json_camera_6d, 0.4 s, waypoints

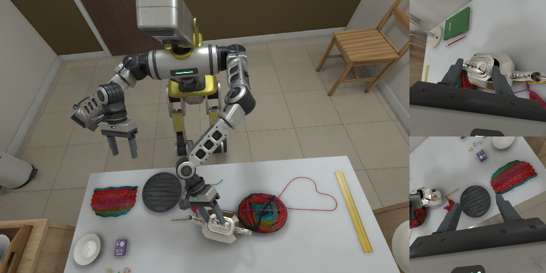R -283 59 682, 4 91 40, -95 -9 30, 71. L 33 283 660, 46 87 18, -69 22 68, 58. Camera 1623, -8 -50 -86
{"right": {"position": [-0.283, 0.059, 0.682], "rotation": [-0.314, 0.393, -0.864, -0.949, -0.094, 0.302], "gripper": 0.071}, "left": {"position": [0.033, 0.283, 0.660], "rotation": [-0.556, 0.440, -0.706, -0.694, 0.222, 0.685], "gripper": 0.058}}

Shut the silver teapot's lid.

{"right": {"position": [-0.275, 0.075, 0.676], "rotation": [-0.428, 0.489, -0.760, -0.898, -0.321, 0.300], "gripper": 0.067}, "left": {"position": [0.021, 0.286, 0.671], "rotation": [-0.566, 0.444, -0.695, -0.675, 0.235, 0.700], "gripper": 0.058}}
